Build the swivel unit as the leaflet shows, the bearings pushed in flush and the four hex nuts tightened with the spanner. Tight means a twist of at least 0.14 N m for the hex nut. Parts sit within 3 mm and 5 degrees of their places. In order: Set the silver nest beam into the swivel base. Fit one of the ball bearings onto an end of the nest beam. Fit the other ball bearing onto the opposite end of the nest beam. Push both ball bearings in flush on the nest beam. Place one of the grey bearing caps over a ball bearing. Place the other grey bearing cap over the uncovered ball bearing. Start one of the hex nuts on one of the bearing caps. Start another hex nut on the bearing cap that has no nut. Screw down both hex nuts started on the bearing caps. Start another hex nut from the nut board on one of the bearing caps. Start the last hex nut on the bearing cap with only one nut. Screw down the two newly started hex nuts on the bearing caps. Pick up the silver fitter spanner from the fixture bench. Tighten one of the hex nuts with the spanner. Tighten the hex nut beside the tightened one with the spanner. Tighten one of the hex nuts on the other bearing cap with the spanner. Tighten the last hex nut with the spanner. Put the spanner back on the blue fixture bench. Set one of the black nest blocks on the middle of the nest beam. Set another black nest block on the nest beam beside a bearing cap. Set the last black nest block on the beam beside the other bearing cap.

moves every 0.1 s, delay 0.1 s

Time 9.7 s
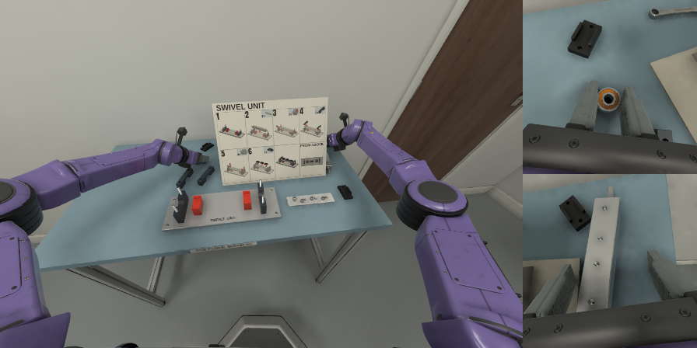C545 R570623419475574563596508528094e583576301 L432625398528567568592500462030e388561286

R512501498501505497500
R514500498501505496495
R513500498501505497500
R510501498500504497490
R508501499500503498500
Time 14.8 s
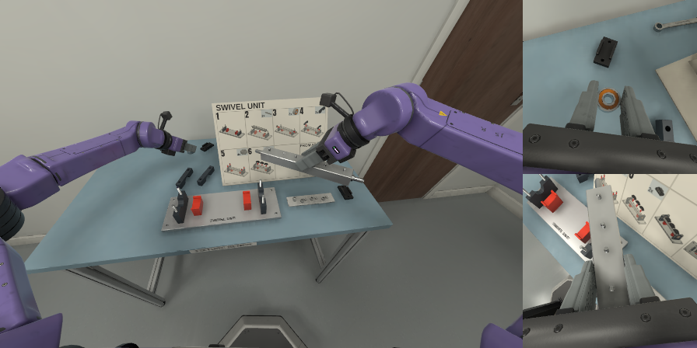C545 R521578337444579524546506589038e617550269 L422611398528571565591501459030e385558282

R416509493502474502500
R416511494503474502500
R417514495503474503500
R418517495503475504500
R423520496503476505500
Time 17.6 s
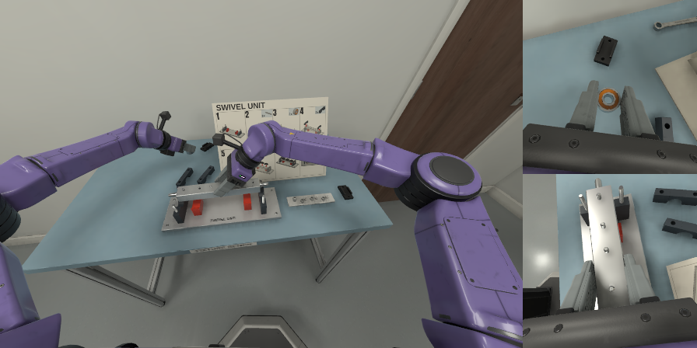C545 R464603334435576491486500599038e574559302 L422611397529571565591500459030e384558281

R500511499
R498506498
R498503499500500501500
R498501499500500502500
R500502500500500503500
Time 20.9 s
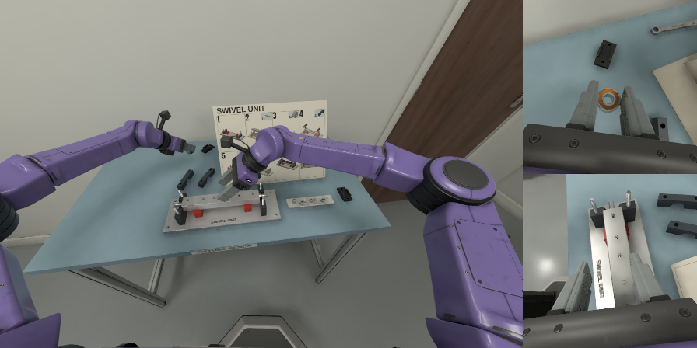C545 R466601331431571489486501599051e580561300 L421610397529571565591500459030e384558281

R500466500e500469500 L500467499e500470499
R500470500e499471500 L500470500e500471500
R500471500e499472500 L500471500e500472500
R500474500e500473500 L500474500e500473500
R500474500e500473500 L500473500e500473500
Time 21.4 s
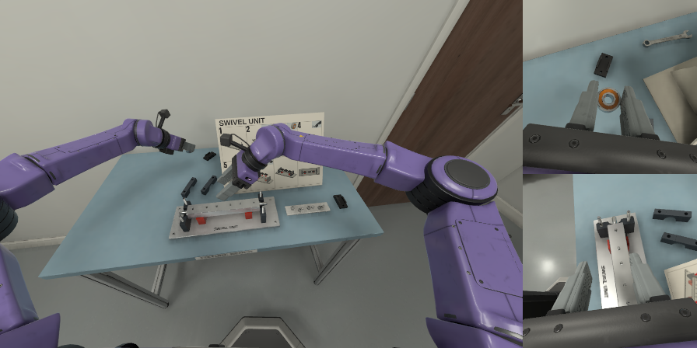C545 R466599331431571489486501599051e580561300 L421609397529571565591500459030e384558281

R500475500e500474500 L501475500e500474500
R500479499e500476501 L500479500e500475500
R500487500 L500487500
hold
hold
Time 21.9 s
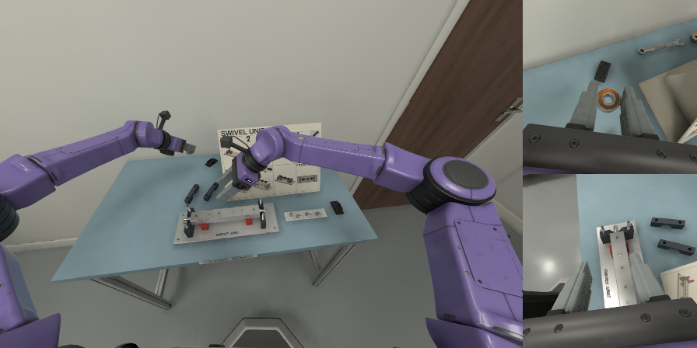C545 R466601331431571490486501599051e580561301 L421610397529571565591501459030e384558281

hold
hold
R501499499
hold
B501500502
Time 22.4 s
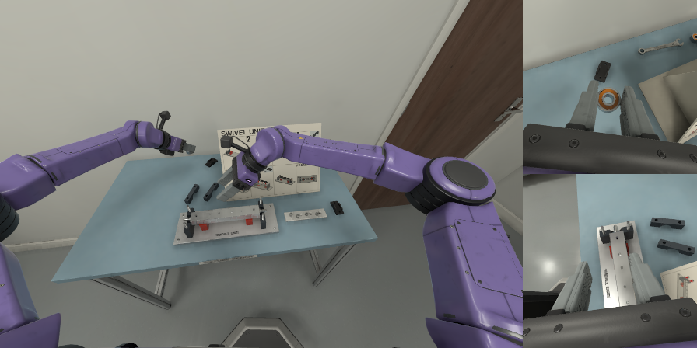C545 R466601331431571489486501599051e580560301 L421610397529571565591501459030e384557281

B503500508
B508500519
R499500500 L499500500 B513500532
B518501543
R497501501 L497501500500499500500 B523501553
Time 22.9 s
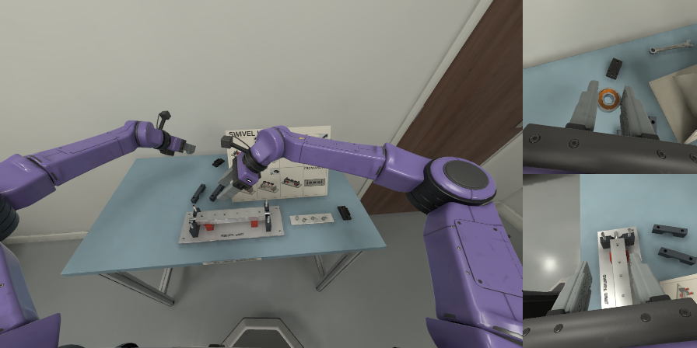C545 R466601331431571490486501599051e581560299 L421610397528571565591501459030e385557282

R497500500500499499500 B527501562
B530502570
L499500500 B532502577
R499500500500500500500 B534503581
B536503583
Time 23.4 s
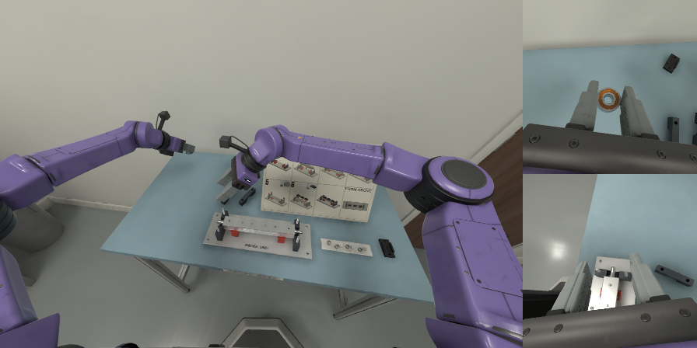C545 R466601331431572489485501599051e582560297 L421610396528571565592501460030e385557282

R499500500 B536503585
B536503583
B535503582
B534503578
B531502572
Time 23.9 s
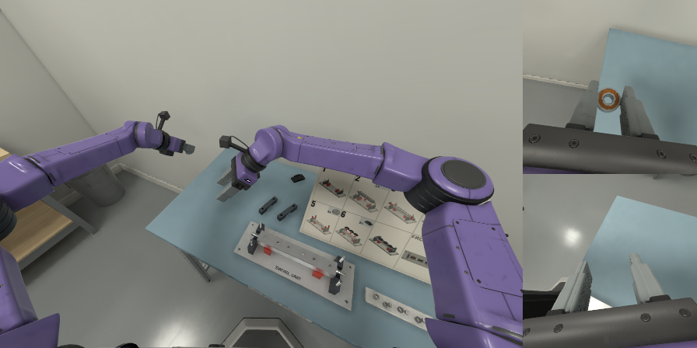C545 R466601331431572489485501599051e582560296 L421610396528571565592501460030e386557282

B527502565
B524502556
R502499498 B520501547
L502498499 B515501535
B510501524
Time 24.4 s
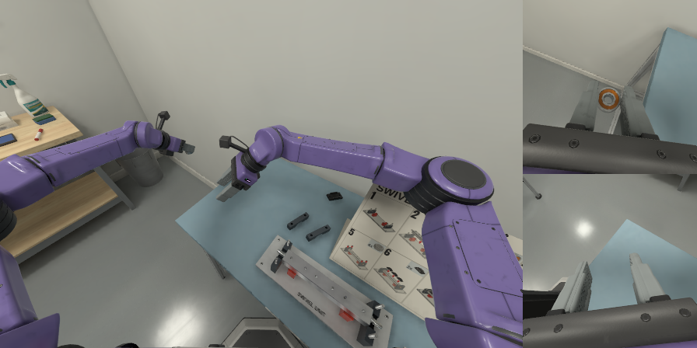C545 R466601331431572489485501599051e581560299 L421610396528571565592501460030e385557281

R502499499 B505501514
R502499499 L503498499 B500501507
B493501510
B485500519
L498499498 B478500531
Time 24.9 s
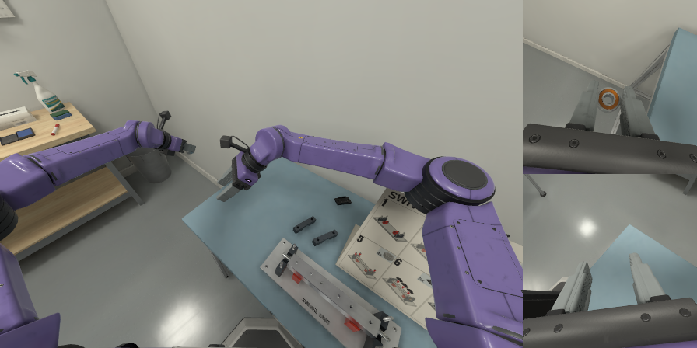C545 R466601331431572489485501599051e580560300 L422610396528571565592501460030e384557280

B471499541
B465499549
R499499498 L498499498 B458498557
L500498498 B453498564
R500499498 B448497571
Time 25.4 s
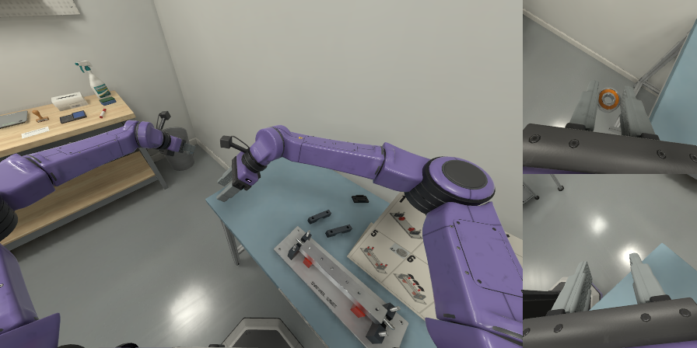C545 R466601331431572489485501599051e582560300 L421611396528571565592501460030e386557285

B443496577
R499499498 L499498498 B439495583
B435494586
B433494588
L501498498 B431494589
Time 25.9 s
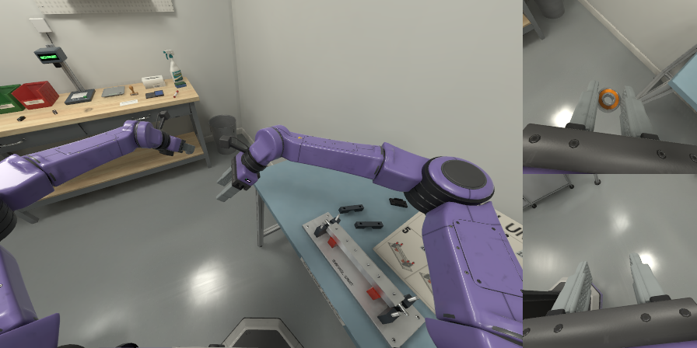C545 R466601331431572489485501599051e583560301 L421610396528571565592501460030e387557287

B430494590
B429493590
B430493590
B431494587
B433494582
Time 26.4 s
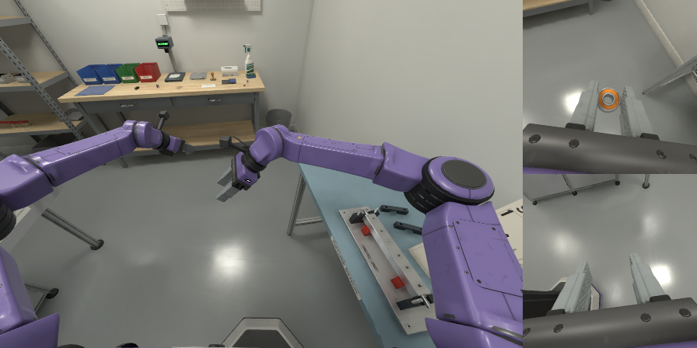C545 R466601331431572489485501599051e583560302 L421610396528570565592501460030e387557287

B436494579
B439495576
B443495569
L502500501 B448496564
L502500501 B454496558
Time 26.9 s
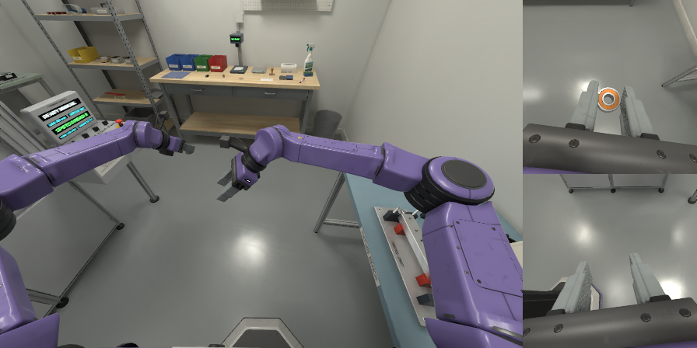C545 R466601331431572489485501599051e582560301 L421610396528570565592501460030e386557286

B460497549
L502501502 B466497542
R502500502 L502501502 B472498533
L502501502 B479498524
R502500502 B486499513
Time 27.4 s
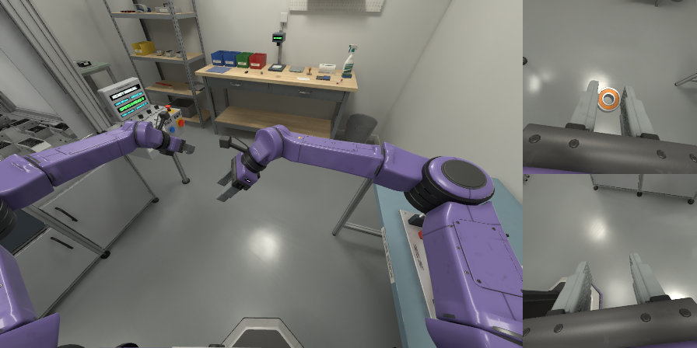C545 R466601331431572489485501599051e580560301 L421610397528570565592501460030e384557281

R503501502 L503501503 B494499506
L503501503 B498499496
B501499485
B500499471
R501499500 L502499499500501500500 B500499457
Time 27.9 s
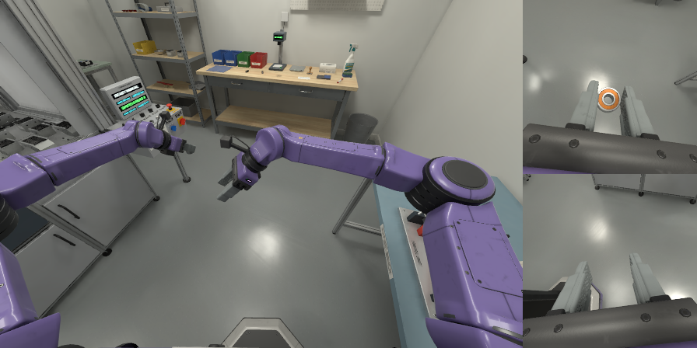C545 R467601331431572489485501599051e579560301 L422610397528571565592501460030e384557279

B500499445
R503499500500501500500 L504499500 B500499433
B500499426
B500499421
R501499499 L501499500 B500499419
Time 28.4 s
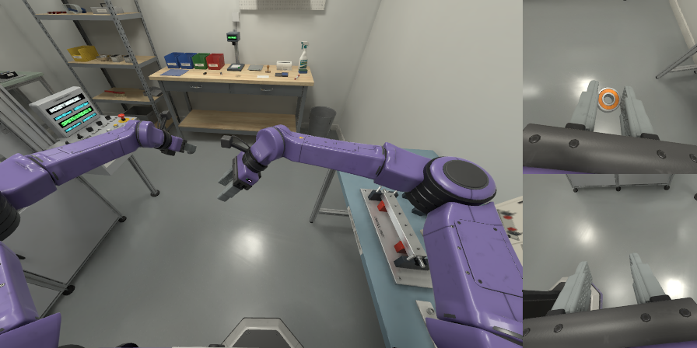C545 R467601331431572490486501599051e578560302 L422610397529571565591501459030e383557278

B499499421
B499499426
B499499432
L499499499 B499499442
L498500499 B499499454
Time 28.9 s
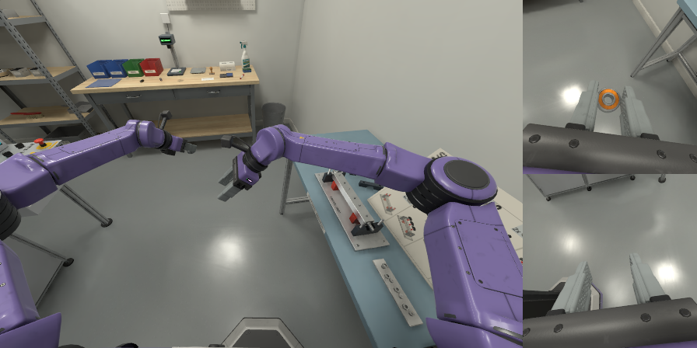C545 R467601331431572490486501599051e578560302 L422610397528571565591501459030e383557279

B499499468
R498500499 B499499483
L497499499
R497500499 L497499499
hold
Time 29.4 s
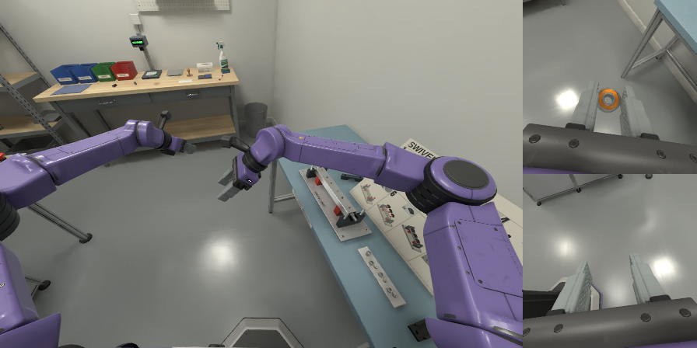C545 R467601331431572490486501599051e580560300 L422610397528571565591501459030e384557281

L500500499
hold
hold
hold
R502499500 B500500500
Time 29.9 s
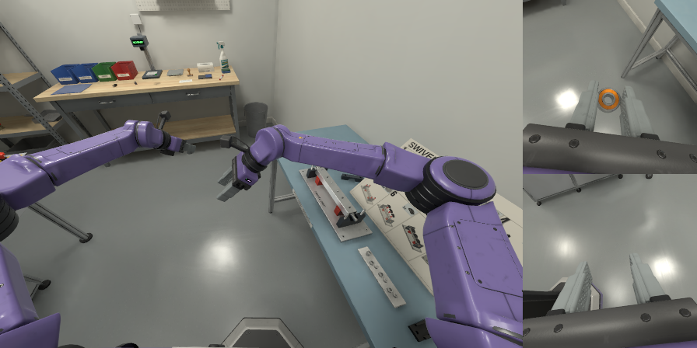C545 R466601331431572490486501599051e580560300 L421610397528571565591501459030e384557281

R512497502500503499500
R525494504500506499500
R545489508500510498500
R561484510500513497500
R573480512500516497500
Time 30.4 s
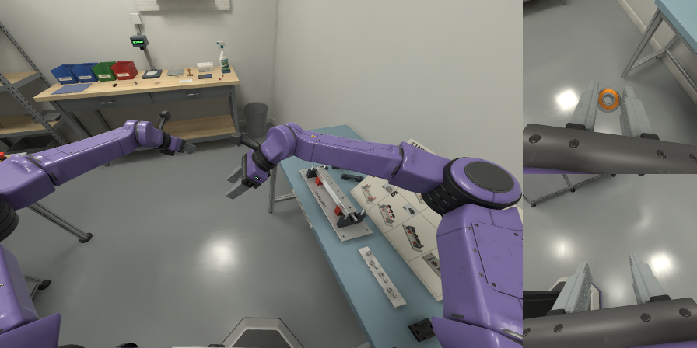C545 R476599333432573495494501600051e586559298 L422610397529571565591501459030e384557281

R579478513500518497500
R581476513500518498500
R582475512499518498500
R583475512499518498500
R583475511500519499500
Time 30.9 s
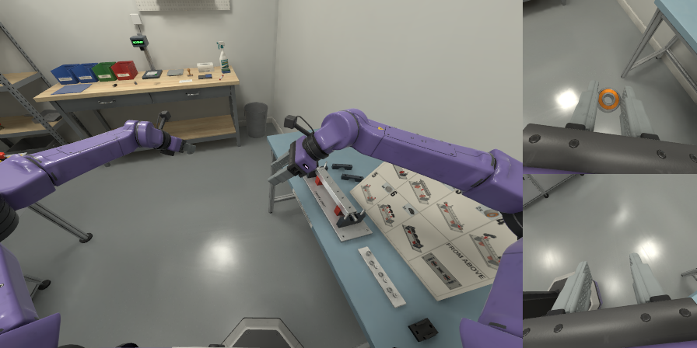C545 R508589338434575512519501598051e608556282 L422610397528571565591501459030e384557281

R583475511500519499500
R583474510500518500500
R584475509500518500500
R584475509500518501500
R584476508501518501500
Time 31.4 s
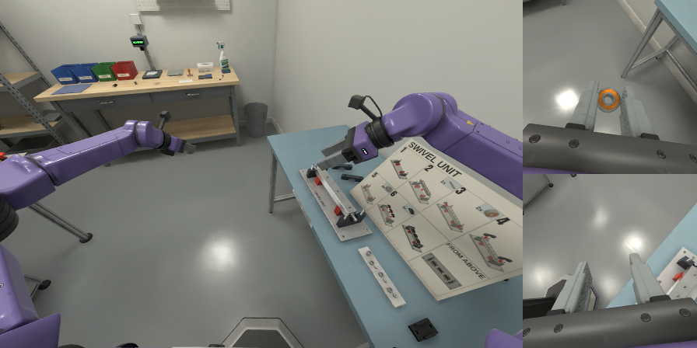C545 R539580342439574528542501591051e623558263 L422610397528571565591501459030e384557281

R585476508501518502500
R585477506501517502500
R586478506501517503503
R586479504501517503500
R586481503501517504500
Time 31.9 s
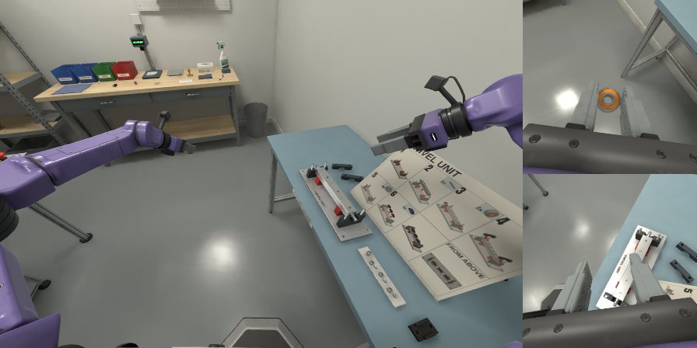C545 R578569346446571545565501576054e629564249 L422610397528571565591501459030e384557281

R587484502502517504500
R587488500502517504500
R588492498502517504500
R588496496502516504500
R588502493502516503500
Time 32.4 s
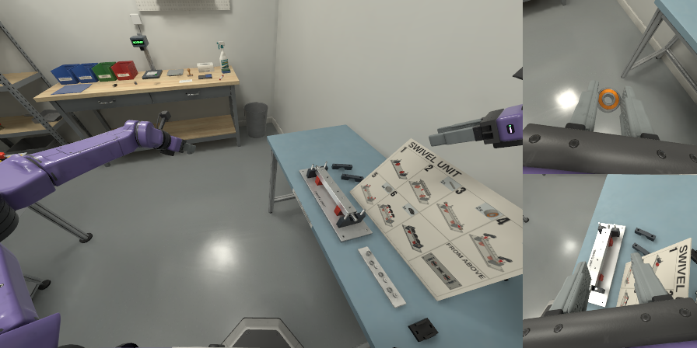C545 R614563346454567559581504558054e631568242 L422610397528571565591501459030e384557281

R587509491502515503500
R585518487502515502500
R581527484501514502500
R575538481501513501500
R569548479500511500500
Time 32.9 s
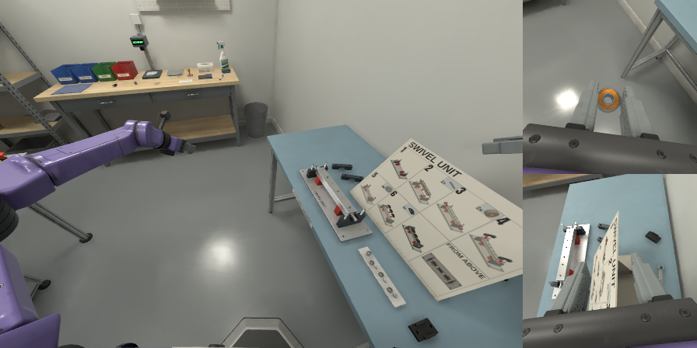C545 R648569342464563569591507541054e631571239 L422610397528571565591501459030e384557281

R560558477500509499500
R552565476499508498500
R543571475499507497500
R535575475498506496500
R528578475498504496500
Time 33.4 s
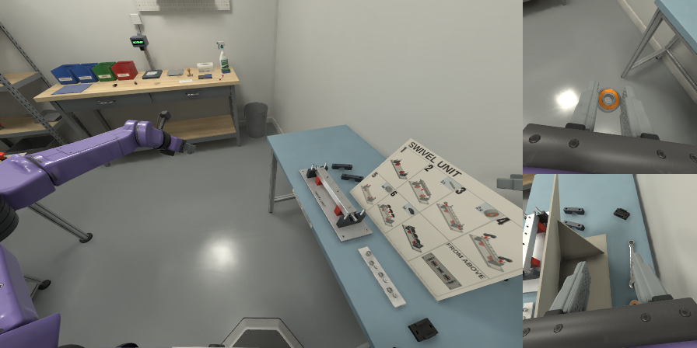C545 R671594333474564572595506529054e632578233 L422610397528571565591501459030e384557281

R522580476497503496500e497515482
R516578478497502496500
R511575482497501496500
R506562488
R502548495499500498500
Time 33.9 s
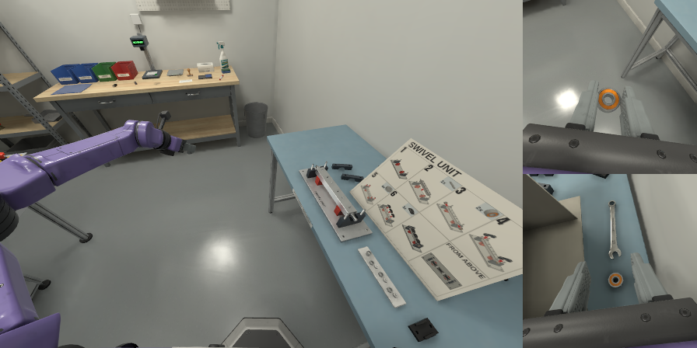C545 R679627324480568571597501526054e631585226 L422610397528571565591501459030e384557281

R501528499
R500514500
hold
hold
hold
hold
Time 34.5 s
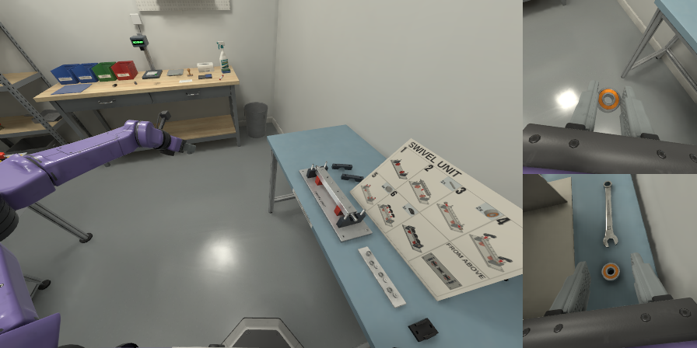C545 R680637323481569570597500526054e631586227 L422610397528571565591501459030e384557281

hold
R499500501
hold
R499500501
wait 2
R497508504
R495517508
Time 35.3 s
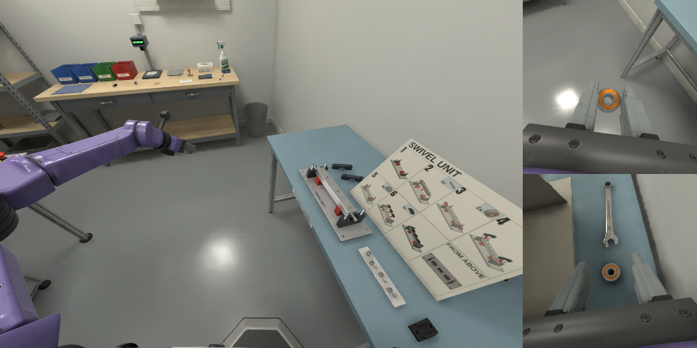C545 R680637323481569570597500526054e631586227 L422610397528571565591501459030e384557281

R493526512
R494529512
R496529508
R498524504
R500516500500501499500
